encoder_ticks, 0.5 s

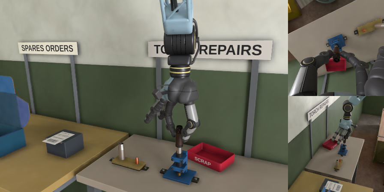R joints 5 43 28 104 -29 40 -51, 700 192 155, 0 0 -100, 0 100 0, 21, tips 0 -21 176, 30 125 157, 0 23 178, -30 125 157. Torso joints 499. Camera 204 -315 456, 57 79 -25, 81 -59 -3
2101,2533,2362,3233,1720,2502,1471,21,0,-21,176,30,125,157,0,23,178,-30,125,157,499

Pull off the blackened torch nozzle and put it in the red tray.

2103,2528,2365,3233,1723,2507,1468,2,0,6,163,30,111,168,0,-22,155,-30,111,168,499
